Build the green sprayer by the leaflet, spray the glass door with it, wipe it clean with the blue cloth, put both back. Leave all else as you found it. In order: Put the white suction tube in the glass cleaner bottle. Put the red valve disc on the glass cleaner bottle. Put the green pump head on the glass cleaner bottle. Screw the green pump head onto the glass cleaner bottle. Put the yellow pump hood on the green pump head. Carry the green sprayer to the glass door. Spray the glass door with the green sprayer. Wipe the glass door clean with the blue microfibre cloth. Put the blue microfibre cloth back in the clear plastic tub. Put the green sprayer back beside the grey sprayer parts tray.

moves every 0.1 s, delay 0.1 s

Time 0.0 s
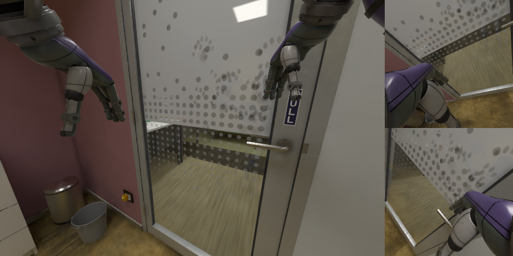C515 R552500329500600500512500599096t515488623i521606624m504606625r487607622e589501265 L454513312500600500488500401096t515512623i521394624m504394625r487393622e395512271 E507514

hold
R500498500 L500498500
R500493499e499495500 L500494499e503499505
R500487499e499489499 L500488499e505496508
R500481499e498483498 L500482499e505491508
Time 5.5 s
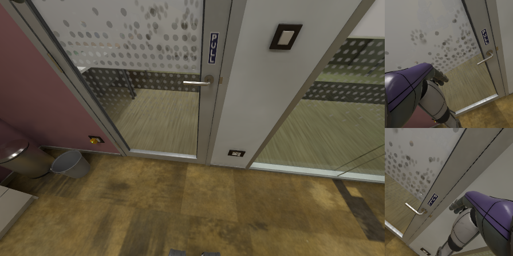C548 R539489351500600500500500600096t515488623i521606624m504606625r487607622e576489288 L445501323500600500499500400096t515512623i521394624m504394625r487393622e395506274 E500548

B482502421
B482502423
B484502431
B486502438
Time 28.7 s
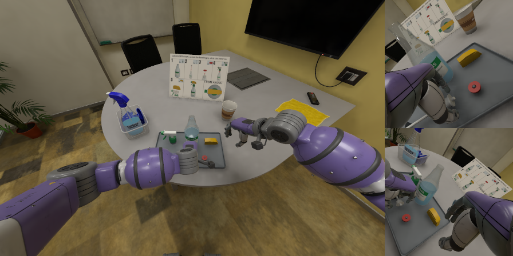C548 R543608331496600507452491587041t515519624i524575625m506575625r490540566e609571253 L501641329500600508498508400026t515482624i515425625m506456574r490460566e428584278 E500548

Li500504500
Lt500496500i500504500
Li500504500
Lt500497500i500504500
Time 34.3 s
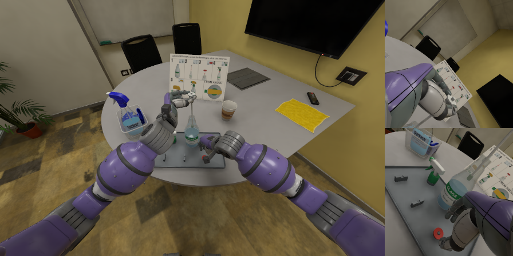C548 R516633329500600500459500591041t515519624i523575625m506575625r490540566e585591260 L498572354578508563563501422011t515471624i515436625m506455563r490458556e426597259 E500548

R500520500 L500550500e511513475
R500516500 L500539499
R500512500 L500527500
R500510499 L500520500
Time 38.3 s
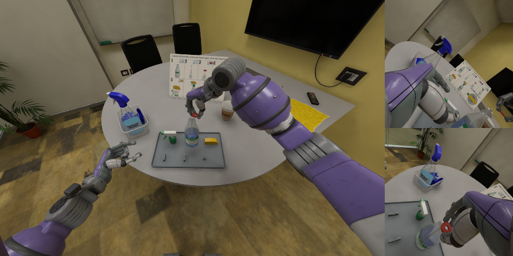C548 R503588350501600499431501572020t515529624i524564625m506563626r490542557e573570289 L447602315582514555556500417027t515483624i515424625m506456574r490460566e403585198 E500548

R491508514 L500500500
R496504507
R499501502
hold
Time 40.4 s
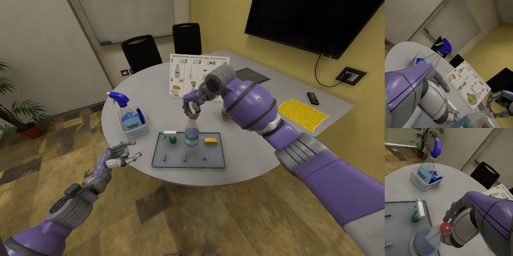C548 R500595355501600502431499572022t515528625i524565626m506563626r490542557e568571290 L447602315582514555556500417027t515483624i515424625m506456574r490460566e403585198 E500548

R500501500t500498500i500503500m500504501
Rt500492500i500508500m500513501r500499503
Rm500512500r500499505
Ri500506500m500507500r500499505
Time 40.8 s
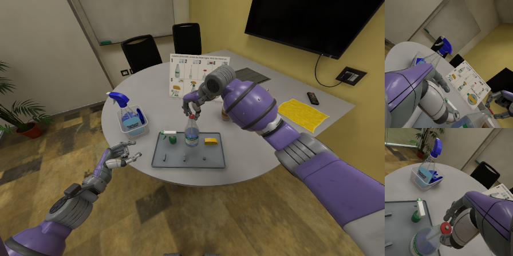C548 R500595355501600501431500572030t515524625i524570626m506569626r490542557e568571289 L447602315582514555556500417027t515483624i515424625m506456574r490460566e403585198 E500548

Rr500499505
Rr500499504
hold
R500494500r500500502
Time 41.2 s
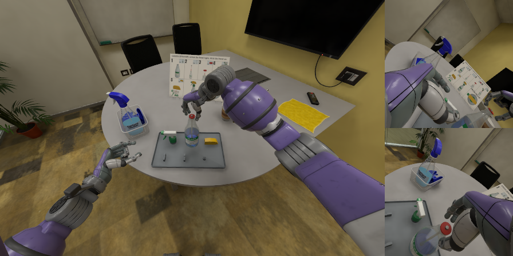C548 R500595355501600501431500572042t515518624i524575626m506576626r490540564e568571289 L447602315582514555556500417027t515483624i515424625m506456574r490460566e403585198 E500548

R500483500
R497475500500501500500
R492475500500503500500
R482483501500508500500
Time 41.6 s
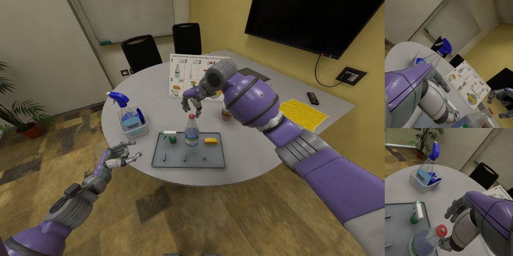C548 R500590355501600502431500573042t515518624i524576626m506576626r490540566e568569291 L447602315582514555556500417027t515483624i515424625m506456574r490460566e403585198 E500548

R471495502500514500500
R465505502500517500500
R465511502500519500500
R469518502500519500500
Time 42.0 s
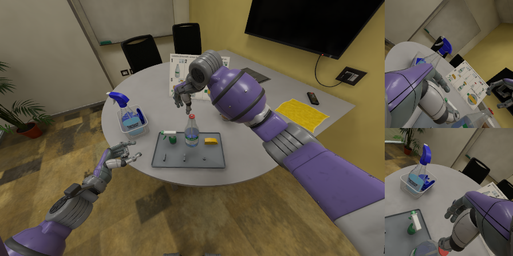C548 R490586355501600501444500583043t515518624i524576626m506576626r490540566e559567294 L447602315582514555556500417027t515483624i515424625m506456574r490460566e403585198 E500548

R475524502500519500500e474506498
R481531501500520501500
R487535501501519501500
R490538500500518500500
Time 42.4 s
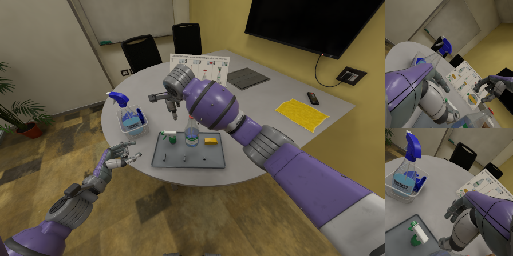C548 R479595356501600500470500595043t515518624i524576626m506576626r490540566e547570294 L447602315582514555556500417027t515483624i515424625m506456574r490460566e403585198 E500548

R491538500500518500500e482507494
R492534500500516500500e486500498
R494526501501513500500e491495501
R496517501501508500500e494496502
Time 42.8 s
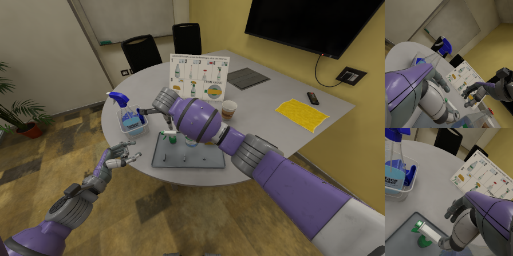C548 R475611356501600500495500600043t515518624i524576626m506576626r490540566e540573291 L447602315582514555556500417027t515483624i515424625m506456574r490460566e403585198 E500548

hold
hold
R500499500500500500500
hold
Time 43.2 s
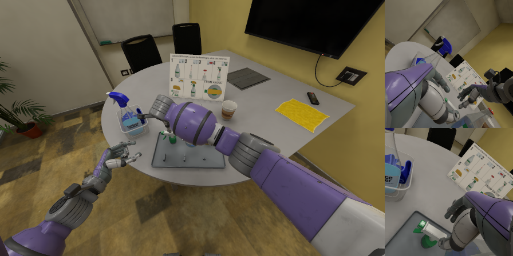C548 R474615357501600500502500600043t515518624i524576626m506576626r490540566e538572291 L447602315582514555556500417027t515483624i515424625m506456574r490460566e403585198 E500548

Lt500501501i500498501m500500501
Lt500507501i501491501m499499511r500501505
Lt500517501i503481501m498491532r499498527
Lt500524499i505479500m498462546r498471551
Lt500522498i505481498m498441537r498443548
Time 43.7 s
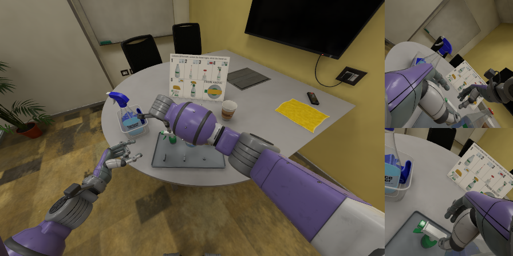C548 R474615356501600500502500600043t515518624i524576626m506576626r490540566e538572291 L447602315582514555556500417040t515490626i516413627m506456589r490462575e403585198 E500548

Lm500456518r499443526
Lm500475501r500466506
Lm500489499r500484498
Lr499491498
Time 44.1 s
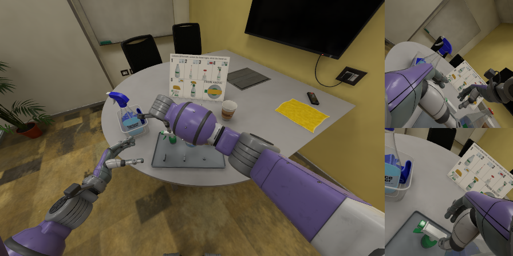C548 R474615356501600500502500600043t515518624i524576626m506576626r490540566e538572291 L447602315582514555556500417096t515511623i521396625m504401626r488402623e403585198 E500548

hold
hold
R500509500t500504500i499496500m500496500e502499501 Lr500499500
R500519500t500505500i499497500m500497499r500500499e502498501
